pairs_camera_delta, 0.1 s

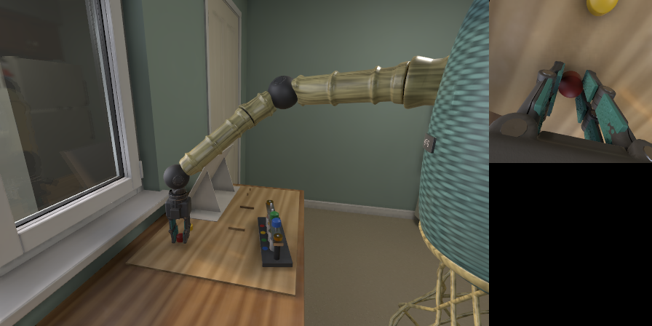R -237 269 897, -2 96 28, 100 2 -1, 29. Base. Camera 563, 1 -96 -28

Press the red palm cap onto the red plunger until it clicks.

position x=+43 y=-24 z=+7 rotation rx=-0.3 ry=+0.0 rz=-0.3 grip=-10 | base forward=+0 left=+0 turn_left=+0.0
